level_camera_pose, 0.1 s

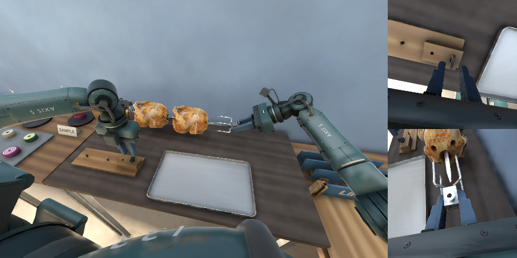R 160 368 426, -81 57 17, 21 0 98, 21. L -215 385 318, 0 100 0, 99 0 -17, 24. Base. Camera 477, 0 67 75, 100 0 0
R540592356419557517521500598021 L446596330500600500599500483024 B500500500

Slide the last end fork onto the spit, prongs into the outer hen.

R540592357419557517521500598000
